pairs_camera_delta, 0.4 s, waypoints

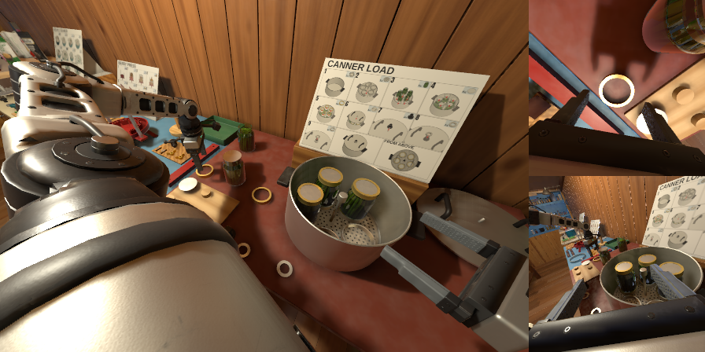R 236 97 280, -51 -46 72, 85 -36 37, 105. L -249 -65 702, 0 71 70, 10 70 -71, 87. Base. Head 49 45. Camera 518, 0 -71 -70

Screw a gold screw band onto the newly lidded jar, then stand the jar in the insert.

R: position x=+0 y=+0 z=+0 | L: position x=-1 y=+39 z=+39 rotation rx=-0.4 ry=+0.8 rz=+1.4 | base forward=+0 left=+0 turn_left=+0.0
